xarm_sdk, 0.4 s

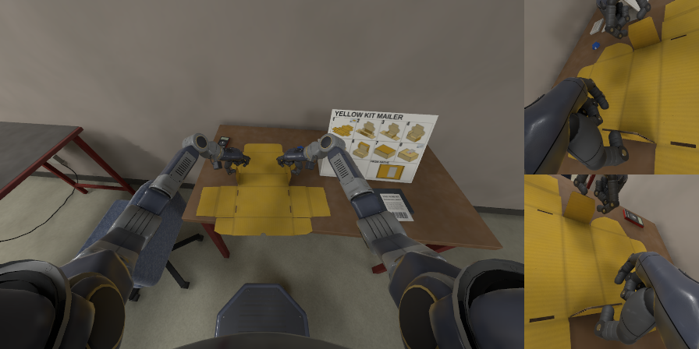R 605 -116 66, 0 11 -99, 54 84 9, 21, tips 19 23 103, 16 76 107, 6 44 74, -10 40 66, -21 39 60. L 608 103 66, 1 -11 -99, -53 84 -9, 21, tips 19 -24 103, 16 -77 108, 6 -43 74, -10 -40 66, -22 -39 60. Base. Head 0 52. Camera 100 0 667, 63 0 -78, 0 -100 0
right.set_servo_cartesian([605.0, -116.1, 66.0, 174.8, -3.2, 147.3])
right.set_gripper_position(188)
right.move_thumb(18.9, 23.4, 103.5)
right.move_index(16.3, 75.8, 107.1)
right.move_middle(6.3, 43.6, 74.3)
right.move_ring(-9.8, 40.2, 66.2)
right.move_little(-21.3, 39.4, 60.1)
left.set_servo_cartesian([608.0, 103.4, 66.0, -174.6, -2.9, -148.1])
left.set_gripper_position(189)
left.move_thumb(18.6, -23.6, 103.4)
left.move_index(16.4, -76.6, 107.7)
left.move_middle(6.3, -43.4, 74.1)
left.move_ring(-9.6, -40.1, 65.7)
left.move_little(-21.6, -39.0, 59.6)
base.move(0.0, 0.0, 0.0)
head.move(-0.1, 51.5)

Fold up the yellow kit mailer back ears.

right.set_servo_cartesian([611.9, -74.0, 33.9, 175.9, -4.6, 135.7])
right.set_gripper_position(244)
right.move_thumb(16.5, 16.7, 106.4)
right.move_index(16.3, 75.9, 107.1)
right.move_middle(6.3, 43.5, 73.7)
right.move_ring(-9.8, 40.2, 65.4)
right.move_little(-21.1, 39.5, 60.2)
left.set_servo_cartesian([614.8, 61.7, 34.4, -175.5, -4.5, -136.6])
left.set_gripper_position(242)
left.move_thumb(17.0, -17.1, 106.3)
left.move_index(16.5, -76.7, 107.7)
left.move_middle(6.4, -43.3, 74.1)
left.move_ring(-9.7, -40.2, 65.7)
left.move_little(-21.5, -39.1, 59.6)
base.move(0.2, 0.0, 0.0)
